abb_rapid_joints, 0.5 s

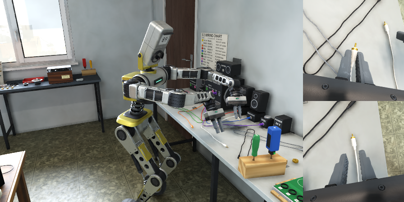R joints 88 9 -101 86 -123 93 115, 528 -49 78, 47 -33 -82, -58 -82 0, 23. L joints 86 34 -89 74 -78 55 -26, 598 98 121, 28 -50 -82, -87 -49 0, 10. Torso joints 329. Base. Camera 807 -1304 698, -47 82 -33, 87 49 -4
T_ROB_R: MoveAbsJ [87.7,9.2,-100.9,85.6,-123.5,92.9,114.6], vmax, fine, tool0;
T_ROB_R: g_MoveTo 22.5;
T_ROB_L: MoveAbsJ [85.7,34.0,-88.8,74.0,-78.5,55.4,-25.5], vmax, fine, tool0;
T_ROB_L: g_MoveTo 10.2;
Set_torso [328.8];
Set_base [0.0,0.0,0.0];

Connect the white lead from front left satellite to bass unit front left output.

T_ROB_R: MoveAbsJ [85.1,9.6,-103.3,79.4,-125.6,87.1,111.7], vmax, fine, tool0;
T_ROB_L: MoveAbsJ [85.3,34.1,-88.9,74.1,-78.7,55.0,-25.6], vmax, fine, tool0;
T_ROB_L: g_MoveTo 0.2;
Set_torso [333.2];
Set_base [0.1,0.1,0.0];
